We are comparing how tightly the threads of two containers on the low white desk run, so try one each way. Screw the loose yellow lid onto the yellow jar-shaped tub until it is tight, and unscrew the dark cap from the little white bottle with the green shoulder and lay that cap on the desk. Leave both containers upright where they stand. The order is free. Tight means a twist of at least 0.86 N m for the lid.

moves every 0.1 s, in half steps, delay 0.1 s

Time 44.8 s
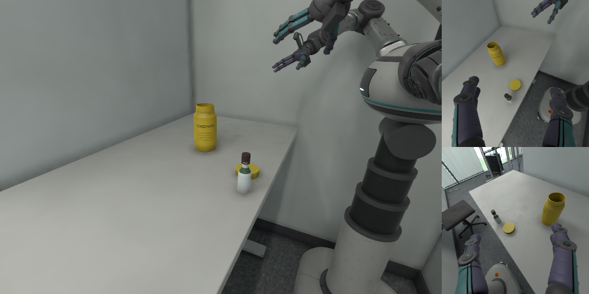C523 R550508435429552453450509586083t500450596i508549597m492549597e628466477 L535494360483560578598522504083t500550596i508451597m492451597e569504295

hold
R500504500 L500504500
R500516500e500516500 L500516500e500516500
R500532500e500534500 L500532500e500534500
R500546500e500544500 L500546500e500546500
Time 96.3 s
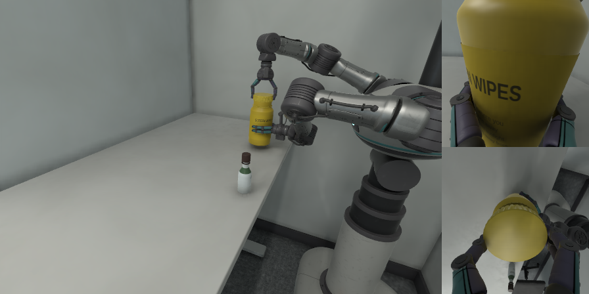C523 R536533448499600500599501487063t500462596i508537597m492536597e589502459 L536561448423505563563500578075t500544597i508457597m492457597e548524384

R501484498
Rt500540490i500467495m500469494
hold
hold
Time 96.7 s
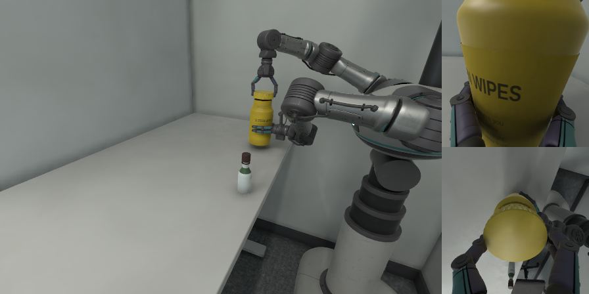C523 R536531448499600500599501487063t500462596i508537597m492536597e589501458 L536561448423505563563500578075t500544597i508457597m492457597e548524384

R500500500
R500504500
R500508500
R502510501
R502512501
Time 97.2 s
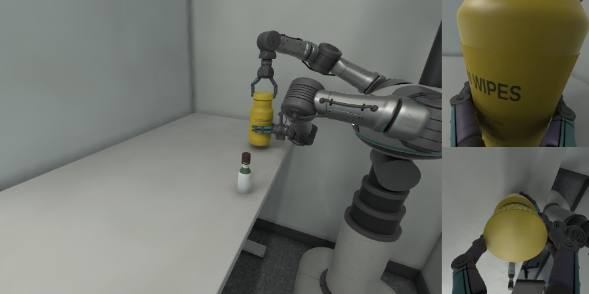C523 R536532448499600500599501487063t500462596i508537597m492536597e589501459 L536561448423505563563500578075t500544597i508457597m492457597e548524384

R500512500
R500512500
R501496498
hold
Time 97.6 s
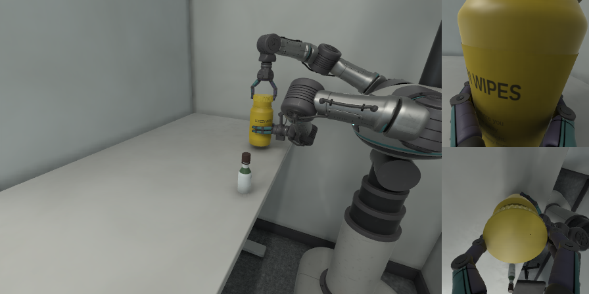C523 R536534448499600500599501487063t500462596i508537597m492536597e590502460 L536562448423505563563500578075t500544597i508457597m492457597e547524384

hold
hold
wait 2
R500492500
R500484500
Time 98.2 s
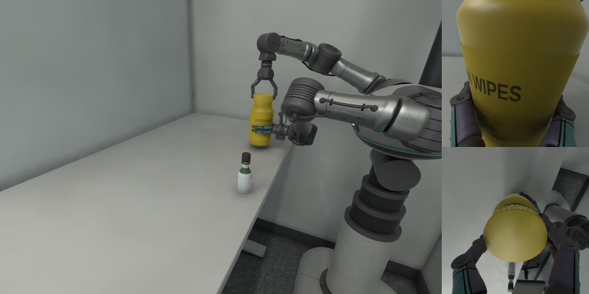C523 R536533448499600500599501487063t500462596i508537597m492536597e589501459 L536561448423505563563500578075t500544597i508457597m492457597e548524384

hold
R501494498
Lt500462499m500539496
hold
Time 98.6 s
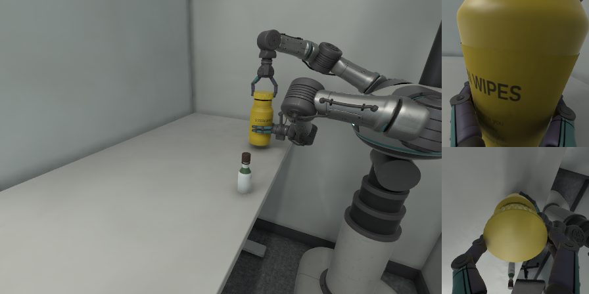C523 R536531448499600500599501487063t500462596i508537597m492536597e589501458 L536561448423505563563500578075t500544597i508457597m492457597e548524384

R500500500
R500504500
R502508501
R502510501
R500510500
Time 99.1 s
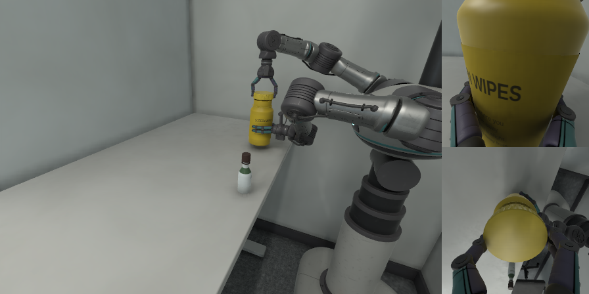C523 R536532448499600500599501487063t500462596i508537597m492536597e589501459 L536561448423505563563500578075t500544597i508457597m492457597e548524384

R500510500
R500512500
R500514500
R501496498 L500498500
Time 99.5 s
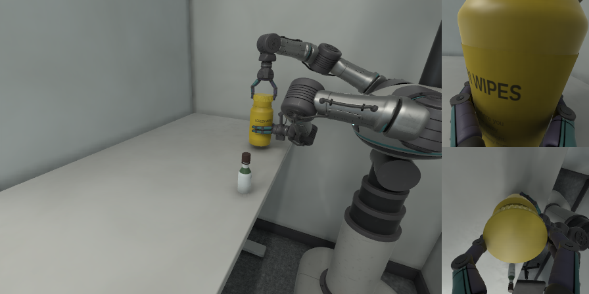C523 R536534448499600500599501487063t500462596i508537597m492536597e590501460 L536562448423505563563500578075t500544597i508457597m492457597e548524384

hold
hold
hold
hold
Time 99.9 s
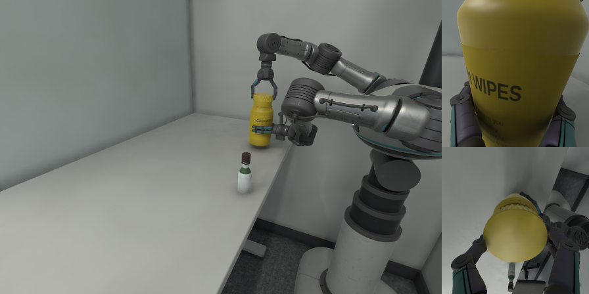C523 R536533448499600500599501487063t500462596i508537597m492536597e590501459 L536561448423505563563500578075t500544597i508457597m492457597e548524384

hold
R500490500
R500482500
R500484500
hold
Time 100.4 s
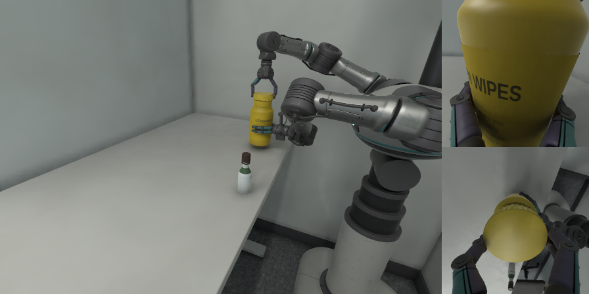C523 R536532448499600500599501487063t500462596i508537597m492536597e589501458 L536561448423505563563500578075t500544597i508457597m492457597e548524384

hold
hold
R503502499
R503508499
R503510499
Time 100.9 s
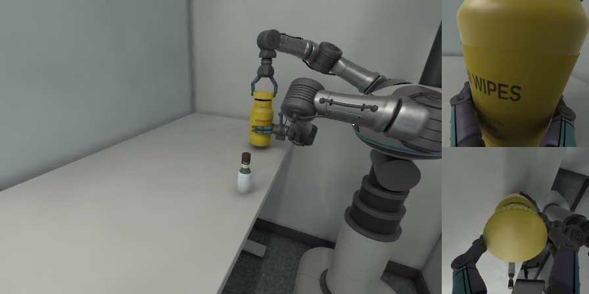C523 R536531448499600500599501487063t500462596i508537597m492536597e589500458 L536561448423505563563500578075t500544597i508457597m492457597e548524384

R500512500
R500512500
R500510500
R500498500
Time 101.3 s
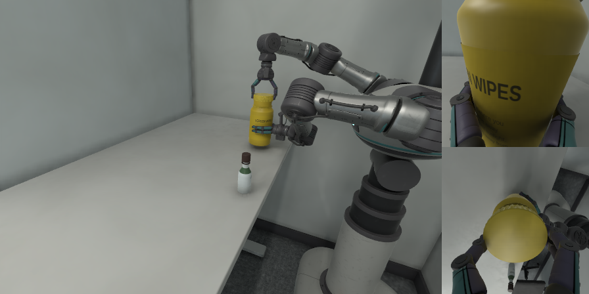C523 R536533448499600500599501487063t500462596i508537597m492536597e590501459 L536561448423505563563500578075t500544597i508457597m492457597e548524384

hold
R501498498 L500498500
hold
hold
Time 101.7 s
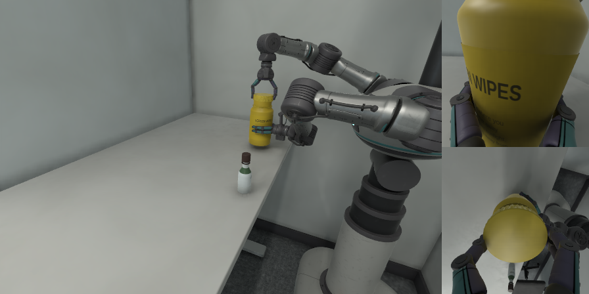C523 R536533448499600500599501487063t500462596i508537597m492536597e590501459 L536561448423505563563500578075t500544597i508457597m492457597e548524384

hold
R500492500
R501486498
R501488498
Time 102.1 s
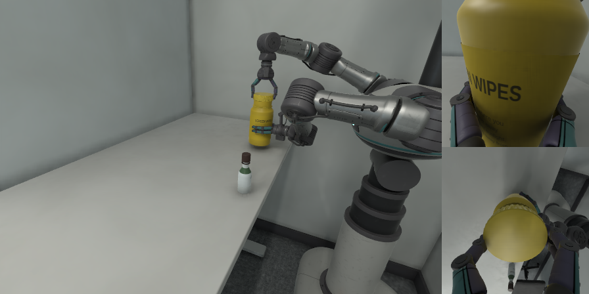C523 R536532448499600500599501487063t500462596i508537597m492536597e590501459 L536561448423505563563500578075t500544597i508457597m492457597e548524384

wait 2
Lt500463500m500540496
Rt500538492i500469496m500471496
R500502500t500534494i500472497m500475497
R498504499t500532496i500475498m500477498
R499504497501506498500t500530497i500477498m500479498
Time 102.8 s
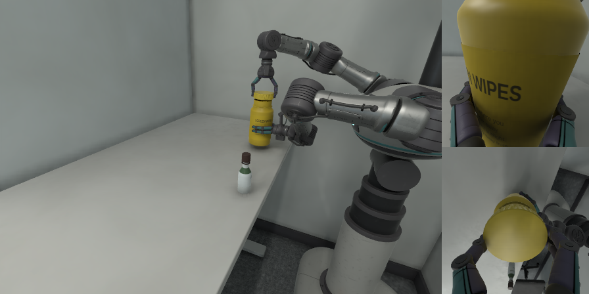C523 R536531448499600500599501487064t500462596i508537597m492536597e589500458 L536561448423505563563500578075t500544597i508457597m492457597e548524384

R501502498501510498500t500528498i500478499m500480499
R500500500500512500500t500527498
R500500500499514502500t500526498i500479499m500481499
R501500498500514500500
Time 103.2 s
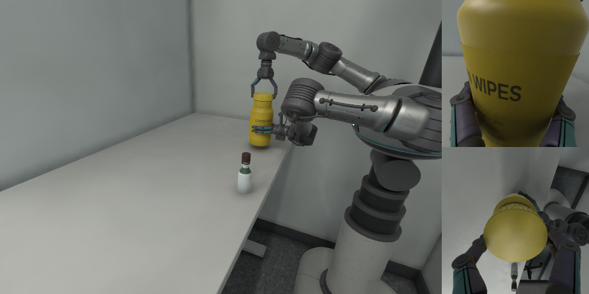C523 R536532447500600500598500481064t500462596i508537597m492537597e589501458 L536561448423505563563500578075t500544597i508457597m492457597e548524384

R501500498500514500500t500525498i500480499m500482499
R500502500500514500500
R500502500500514500500
R500500500500512500500
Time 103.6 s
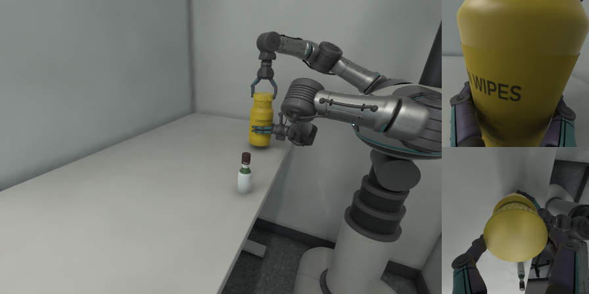C523 R536532447500600500596500471064t500462596i508538597m492537596e589500458 L536561448423505563563500578075t500544597i508457597m492457597e548524384

R500500500500512500500
R500500500500514500500
R500500500500514500500
R501500498500514500500
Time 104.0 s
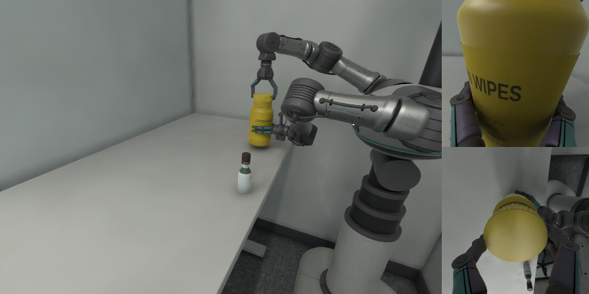C523 R536533447500600500592500462064t500462596i508538597m492537596e589500458 L536561448423505563563500578075t500544597i508457597m492457597e548524384

R501500498500512500500
R502500501500508500500t500524499
hold
hold
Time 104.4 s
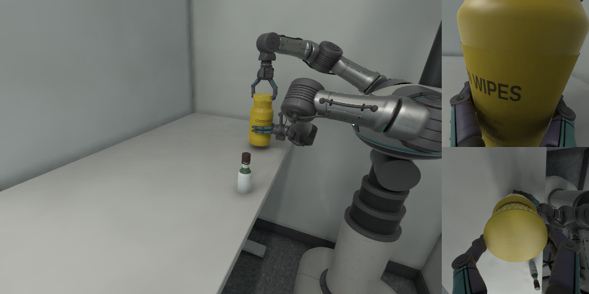C523 R536533447500600500589500454064t500462596i508538597m492537596e589500458 L536561448423505563563500578075t500544597i508457597m492457597e548524384

Ri500481500
Rm500483500
R501502498
R501506498
R500510500
R500510500
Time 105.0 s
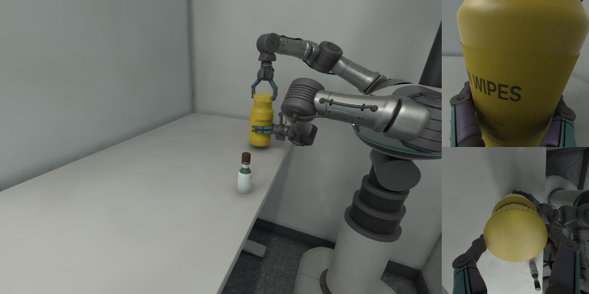C523 R536534447500600500589500454064t500462596i508538597m492537596e590500458 L536561448423505563563500578075t500544597i508457597m492457597e548524384

R500510500
R500510500
R500510500
R501508498
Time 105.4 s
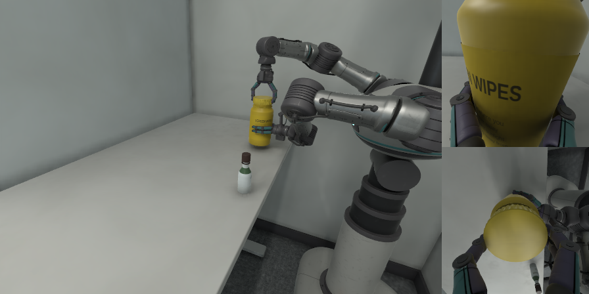C523 R536536448500600500589500454064t500462596i508538597m492537597e590501459 L536561448423505563563500578075t500544597i508457597m492457597e548524384

hold
Lt500464500i500535498m500541496
hold
hold
R500502500500528500500t500535494i500472497m500474497
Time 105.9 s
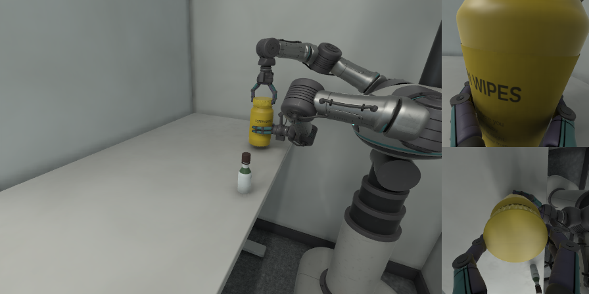C523 R536537447500600500589500454064t500462596i508538597m492537596e590501459 L536562448423505563563500578075t500544597i508457597m492457597e548524384

R500502500500558500500t500540490i500467495m500469495
R501504498500584500500t500542488i500465494m500467494
R501504498500602500500
R501502498500612500500e502496497
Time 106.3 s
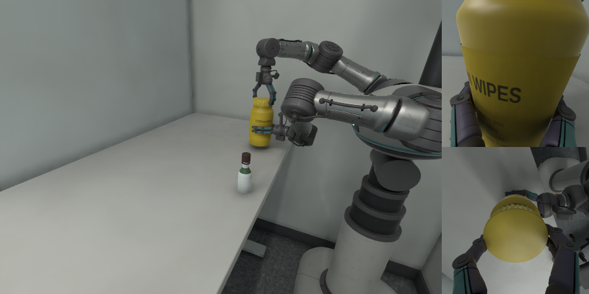C523 R536537448500600500559501420063t500463596i508537597m492537596e590500459 L536562448423505563563500577075t500544597i508457597m492457597e548524384

R501502498498614499500
R500504500498614499500
R501502498498616499500
R501502498500616500500
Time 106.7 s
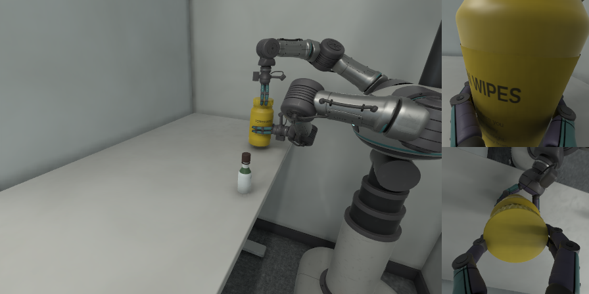C523 R536537448500600501482500402063t500463596i508537597m492537596e590498457 L536562448423505563563500577075t500544597i508457597m492457597e547524384

R501504498500614500500e500492496
R499504497499614502500
R499504497497614501500
R499504497497614501500
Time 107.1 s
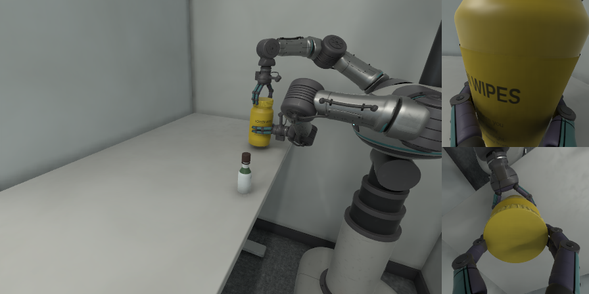C523 R536537448500600501416500446063t500463596i508537597m492537596e591496456 L536562448423505563563499577075t500544597i508457597m492457597e547524384

R499502497500614500500
R501502498500614500500e502494489
R499504497499614502500
R498504499499614502500
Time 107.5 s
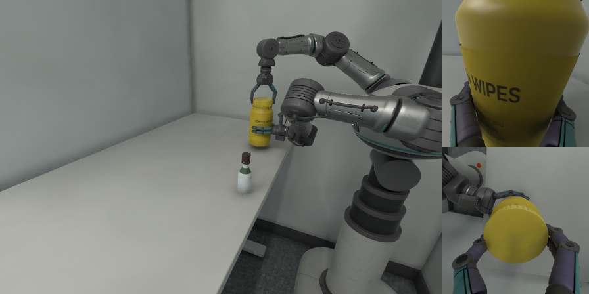C523 R536537448500600500403500525063t500463596i508537597m492537596e591494453 L536562448423505563563499577075t500544597i508457597m492457597e547524384

R499502497500614500500
R499502497500614500500
R501502498500610500500
R499504497500592500500e500496493
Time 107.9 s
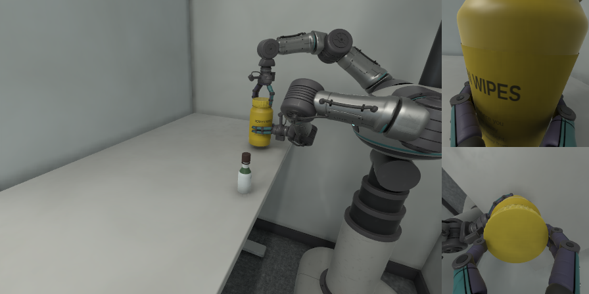C523 R536537448500600500452500588063t500463596i508538597m492537596e591492450 L536562448423505563563499578075t500544597i508457597m492457597e547524384

R499502497500570500500
R500502500498558499500
R501502498499556502500
R499502497500556500500
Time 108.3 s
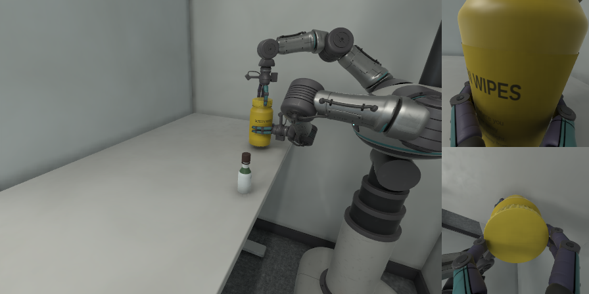C523 R536537448500600500500500600063t500463596i508538597m492537596e591491448 L536562448423505563563499577075t500544597i508457597m492457597e547524384

R499502497500556500500
R499504497500558500500
R501502498499556502500
R500498500500496500500t500540489i500463494m500465494 L500498500500500500500
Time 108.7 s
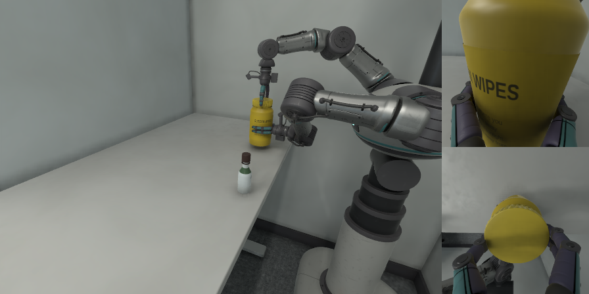C523 R536538448500600501538499593063t500464596i508539596m492538596e591490446 L536562448424505565565499576075t500545596i508458597m492459597e547524383

Lt500463501i500532498m500538496
hold
hold
hold
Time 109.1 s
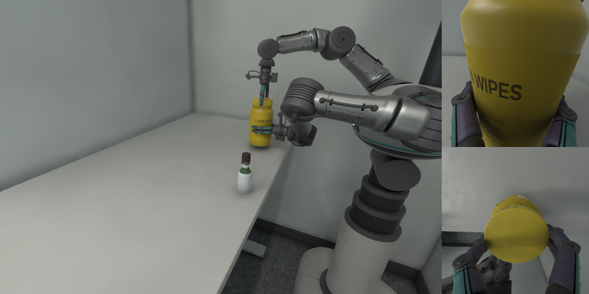C523 R536537448500600501531499595063t500464596i508538597m492538596e591490446 L536562448424505565565499576076t500546596i508458597m492459597e547524383

R501500498499518502500
R501500498499532502500
R501500498500526500500
hold
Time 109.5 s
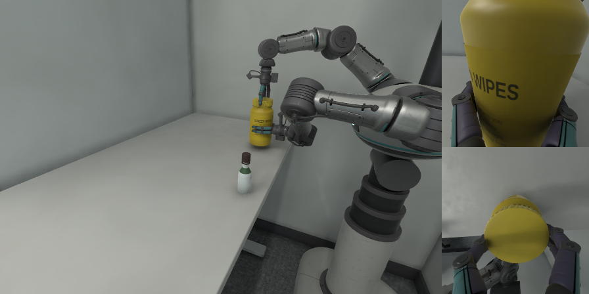C523 R536537448500600501543499590064t500463596i508538597m492538596e591489445 L536562448425505566566499576075t500546596i508459597m492459598e547524383

hold
R500500500497512501500
R500500500497518501500
R498500499500516500500
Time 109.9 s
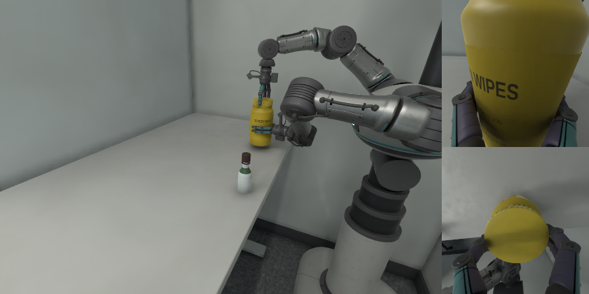C523 R536537448500600501546499589064t500463596i508538597m492538596e591489445 L536562448426505567567499574075t500546596i508459597m492460598e547524383

R499500497500512500500
hold
L500500500
Rt500531494i500472497m500473497
Rt500511500i500490501m500490501 Li500530498m500536496
